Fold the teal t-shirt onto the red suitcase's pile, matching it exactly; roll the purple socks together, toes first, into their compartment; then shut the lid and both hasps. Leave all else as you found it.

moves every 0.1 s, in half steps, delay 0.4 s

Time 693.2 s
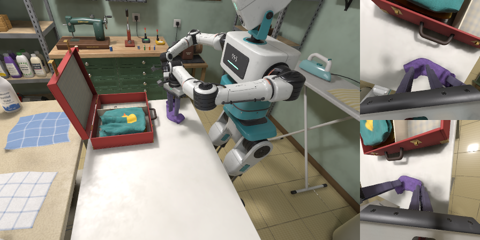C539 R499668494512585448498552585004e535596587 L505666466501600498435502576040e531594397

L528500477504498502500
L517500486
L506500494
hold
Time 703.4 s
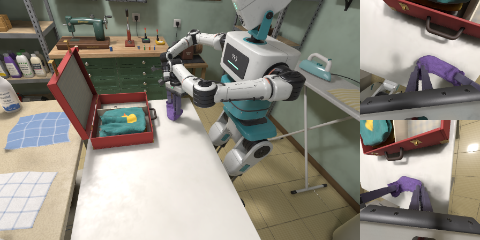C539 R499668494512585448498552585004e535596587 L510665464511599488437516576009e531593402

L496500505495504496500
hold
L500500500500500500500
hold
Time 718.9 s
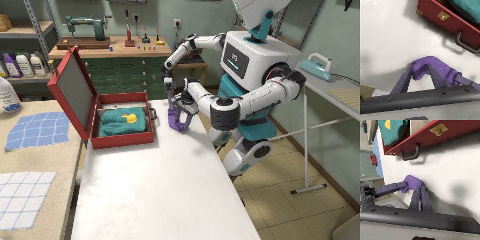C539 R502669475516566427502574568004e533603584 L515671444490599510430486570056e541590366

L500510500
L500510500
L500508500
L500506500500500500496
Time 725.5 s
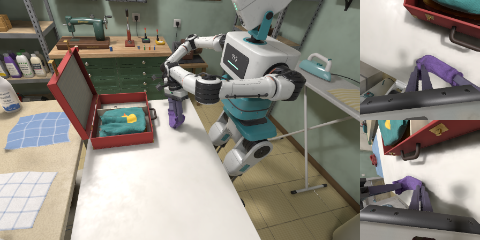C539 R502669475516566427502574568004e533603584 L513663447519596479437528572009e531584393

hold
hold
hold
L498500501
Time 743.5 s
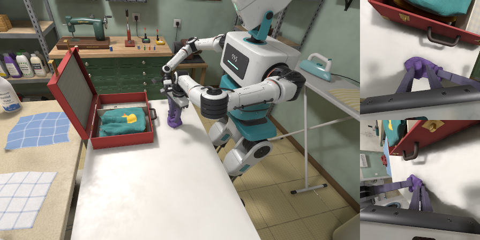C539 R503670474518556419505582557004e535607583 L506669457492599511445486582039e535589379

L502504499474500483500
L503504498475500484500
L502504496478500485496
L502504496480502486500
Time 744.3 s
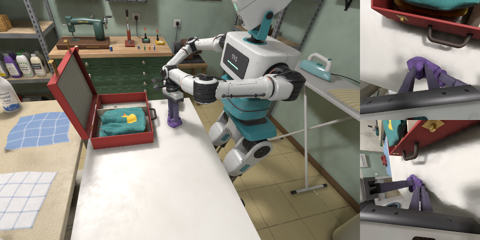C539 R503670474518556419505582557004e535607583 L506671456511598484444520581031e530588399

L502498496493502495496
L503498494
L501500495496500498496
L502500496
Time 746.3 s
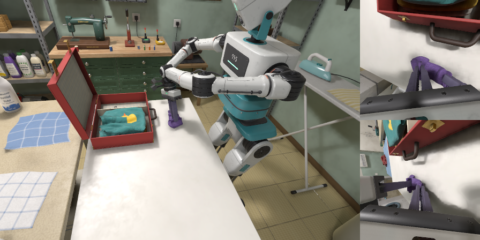C539 R503670474518556419505582557004e535607583 L508670453520593469448537577008e530589410

L512498481496500498500
L515498478496498498500
L516498479498498497500
L514500480498500497500
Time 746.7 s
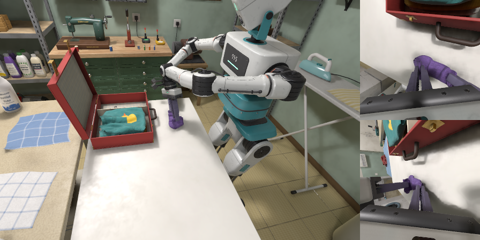C539 R503670474518556419505582557004e535607583 L510667451523591466449541575008e530588410

L513500483495500496500
L512500484
L509500488496498498500
L505500493496498498500
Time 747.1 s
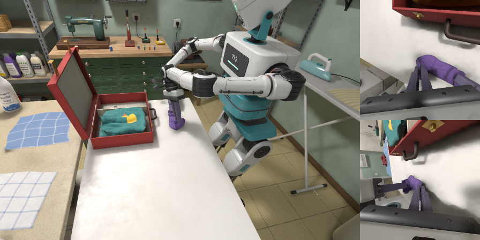C539 R503670474518555419505582557004e535607583 L513667447525590465449543574008e530588406

L501502497496500498500
L499506503496500498500
L498510504496500498500
L498512504496502498500
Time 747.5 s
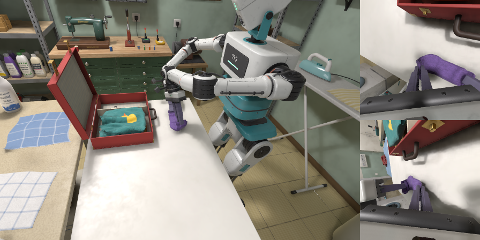C539 R503670474518555419505582557004e535607583 L516667443527589462449546573008e530588404

L498510504
L498508504
L497508502
L497506502
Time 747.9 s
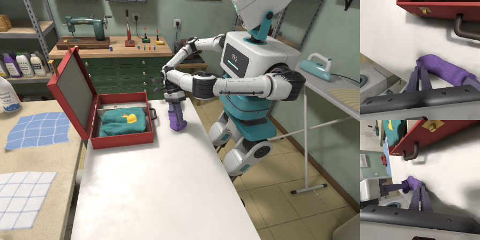C539 R503670474518556419505582557004e535607583 L515668443529587460450549571008e530589406

hold
hold
hold
hold
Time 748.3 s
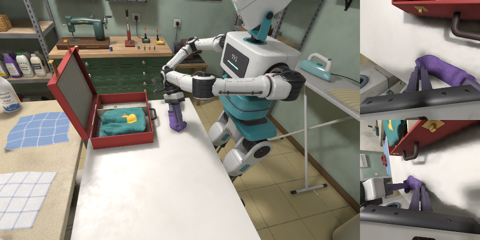C539 R503670474518556419505582557004e535607583 L515670444529587459451550571008e530590408

L500500500500500500505
L500500500500500500507
L499502503503498501500
L498502504507498505509
L498502504509498508500
L498502504511498507505
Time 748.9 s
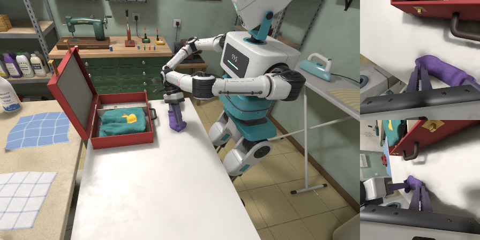C539 R503670474518556419505582557004e535607583 L515670444529587459451550571008e530590408

L496502505512498509500
L496502505513496511505
L496500505515496510500
L496500505515498510505
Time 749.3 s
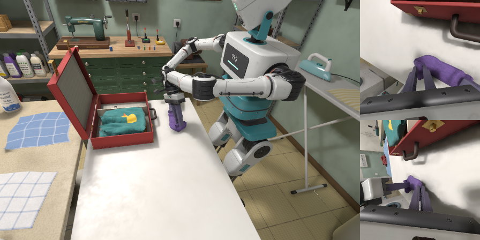C539 R503670474518555419505582557004e535607583 L514670445525590464448544573024e530590405

L496500505513498511500
L496500505513498511505e504488467
L496500505515498510500
L498498504512498509503
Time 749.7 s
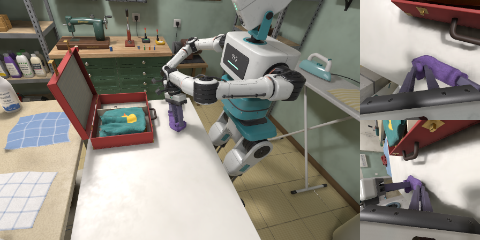C539 R503670474518555419505582557004e535607583 L513671446519595475443532576034e531588398

R500500500 L498498504511500507500
L498500504508500507500
L499500503506500503500
L498500501504500502500
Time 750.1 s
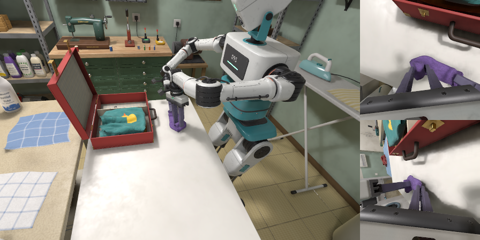C539 R503670474518556419505582557004e535608584 L513671447511598485440519578042e532586390

L500500500504500502500
L500500500
hold
hold
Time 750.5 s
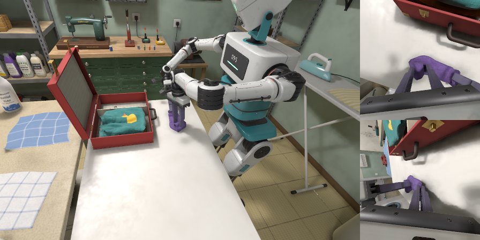C539 R503670474518556419505582557004e535608584 L512670448507599490439512579042e533586386

hold
L500496500
L500494500501500502500
L502492499
L501490497501500502500
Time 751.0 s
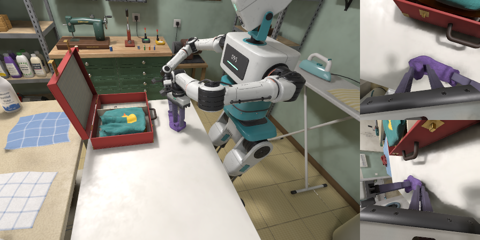C539 R503670474518556419505582557004e535608584 L512670448506599492439510579042e533586384

L499488498503500501500
L500488500503500501503
L500486500
L500486500501500502500
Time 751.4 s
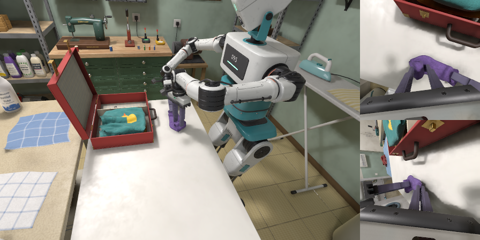C539 R503670474518555419505582557004e535608584 L512669448505600492439510579042e533585384

L500484500504500502500
L500484500505500504500
L500482500505500504500
L499480503505500504500
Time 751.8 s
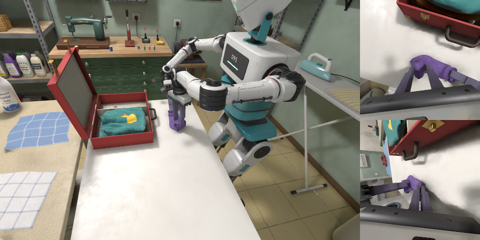C539 R503670474518555419505582557004e535608584 L512666447505600494439508579042e534584382

L499478503504500502500
L500480500504500502500
L500488500
L500496500
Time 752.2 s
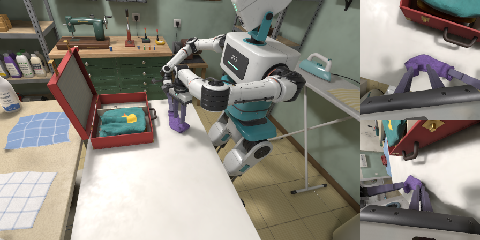C539 R503670474518555419505582557004e535608584 L512663447502600496439504579045e535582380

hold
hold
L502500499503500501496
L507500492512504505500
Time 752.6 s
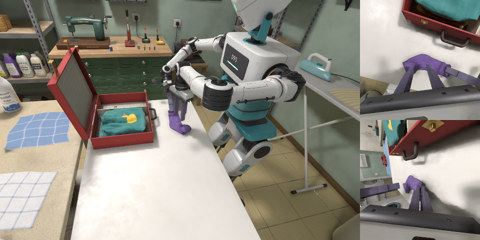C539 R503670474518556419505582557004e535608584 L512659448500600499439501579045e536580378

L511502482521510509500
L516504479525512511500
L517504481526512513500
L515504482525512511496
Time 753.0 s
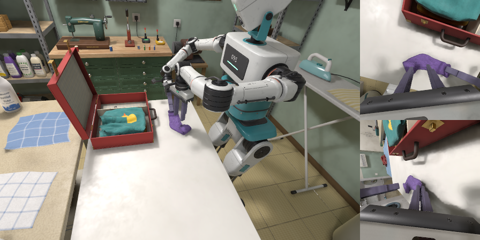C539 R503670474518555419505582557004e535608584 L512658447499600501439499579045e536580377

L513504483527512510500
L514504485525512511496
L513504486525512511500
L512504489525512511496
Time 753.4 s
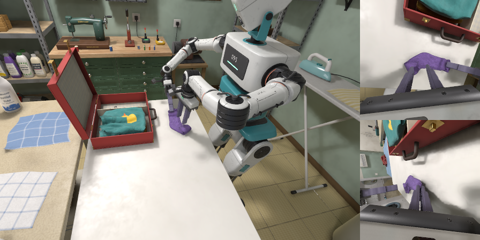C539 R503670474518555419505582557004e535608584 L516659443491598520448478582037e545584361

L510504490527512510500
L511506491527512510496e565518461
L509506492525512511500
L509506495526510513496
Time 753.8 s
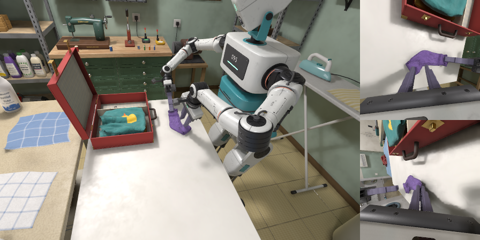C539 R503670474518555419505582557004e535608584 L518660440485591539458458581029e558590347

L507506496526510513500
L507504496525512511496
L505504497525512511500
L503506501526512513496
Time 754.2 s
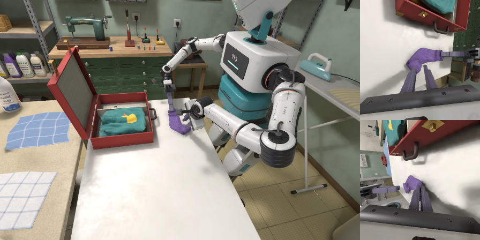C539 R503670474518556419505582557004e535607583 L521661438482580557469440574021e572594338

L501506502525512511500
L501508502516508507497
L500512500
L500514500498500501497
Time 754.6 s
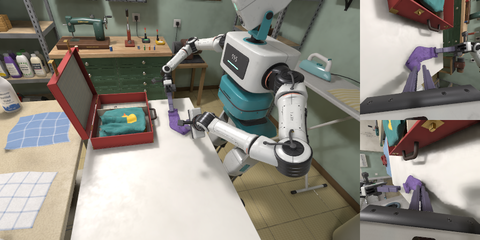C539 R503670474518555419505582557004e535607583 L522662437481566573481424563013e583599335

L501516502
L501518502500500500497
L499518503
L498518504
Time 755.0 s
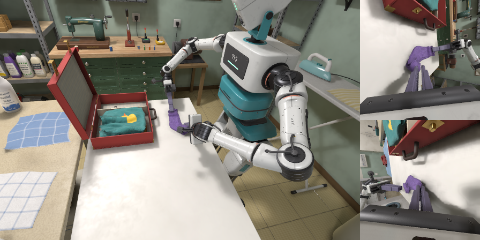C539 R503670474518556419505582557004e535607583 L522664438482558580487418556004e587604335

L499518503
L501512502
hold
hold
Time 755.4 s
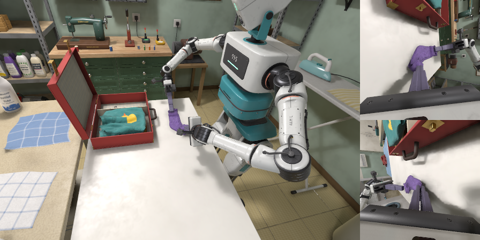C539 R503670474518556419505582557004e535607583 L522668438482558580487418556000e586605335

hold
R501492502504502511500 L500502500
R503484501507504521500
R504478500508504526500 L500502500
R502478499508504526500
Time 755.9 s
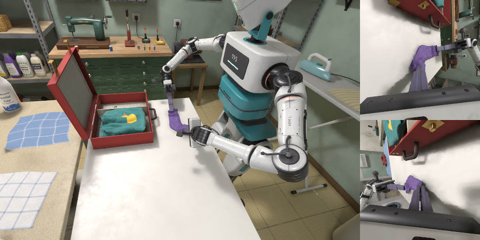C539 R503670474518556419505582557004e535607583 L522670438482558580487418556000e586607336

R502476499508504526500 L500502500
R505472497507502524500
R508466493506498519500
R510464490505494518500
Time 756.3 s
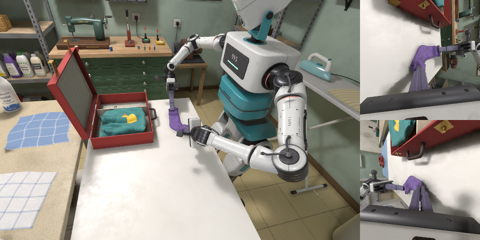C539 R503668474509561421495579561004e537603586 L522670438482558580487418556000e586607336

R512462484504490516500
R514462480505490513500
R515462478505490513500
R516464475504490516500e482494489
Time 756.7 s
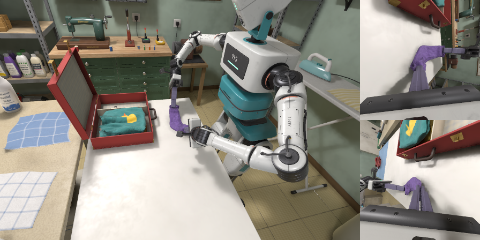C539 R504661473497566425483574565004e539598589 L522671438482558580487418556000e586607336

R519468473503488514500e479494487
R522472474502484512500
R522472474502482512500
R521474472504484511500
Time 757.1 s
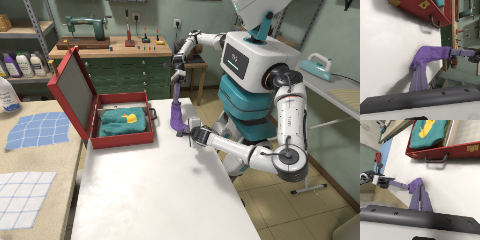C539 R507653469494568427470569566004e537597588 L522671438482558580487418556000e586607336

R522480469504484511500
R522484469504482511500
R523486468505482509500
R523490468507480508500
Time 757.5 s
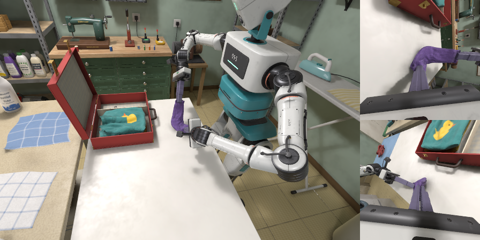C539 R512646463495569428456563564004e532596585 L522671438482558580487418556000e586607336

R523492468508480509500
R523494468508480509500
R525496467507480508500
R523498468507480508500
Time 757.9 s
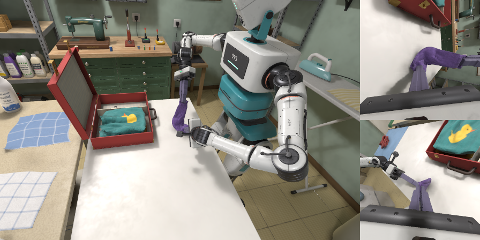C539 R517642457498572430444557560004e525598578 L522671438482558580487418556000e586607336

R514500480
R504500495501496502500
hold
hold
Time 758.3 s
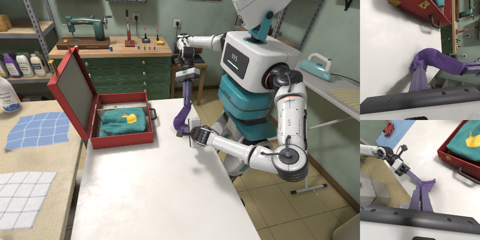C539 R522641450504576435431549553004e516599568 L522671438482558580487418556000e586607336

hold
hold
hold
hold
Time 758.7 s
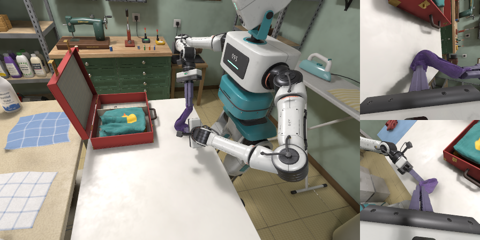C539 R524641447506577436428547550004e514599565 L522671438482558580487418556000e586607336

hold
R509502488504494502500
R517504477508486502500
R518506471510484501500e469494451
R517508474508484502500e474490450
R518510478507484505500
R516508479509484504500
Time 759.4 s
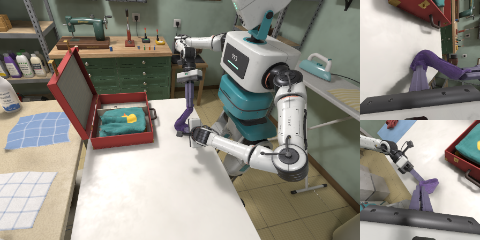C539 R525641446507578438426545549004e513599563 L522671438482558579487418556000e586607336

R516510479509488504500
R514512480509490504500
R512512481509490504500
R513514483511490503500
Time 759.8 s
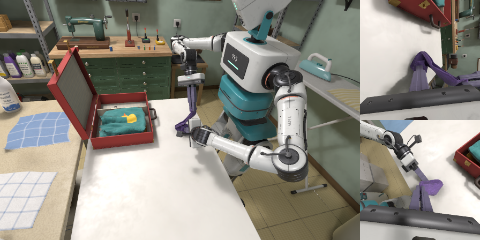C539 R529643440512582445419541543004e507598552 L522671438482558580487418556000e586607336

R513514483511490503500
R512514484511490503500
R511516487509492504500
R509516488508494502500
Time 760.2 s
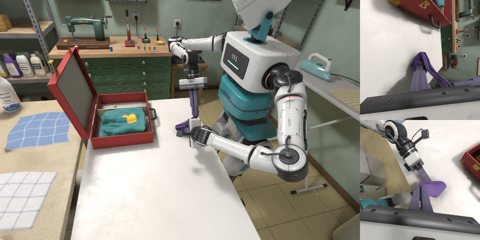C539 R532646436515587452415536539004e504597542 L522671438482558580487418556000e586607336

R507514489508494502500
R507514489509494504500
R507516489509494504500
R507514492508494502500
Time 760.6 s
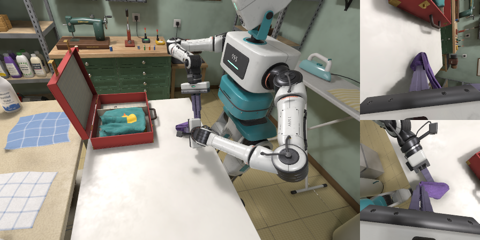C539 R535649433515590460412531536004e502596532 L522671438482558580487418556000e586607336

R502508496505496501500
hold
R500500500
hold
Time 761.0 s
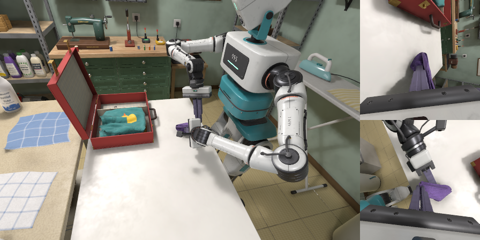C539 R536653430515593467410526534004e501595524 L522671438482558580487418556000e586607336

hold
R498502501 L500498500
R499504503 L499496498
R499504503503500501500 L501494497
R498502501 L501494497
R498502501 L500494496
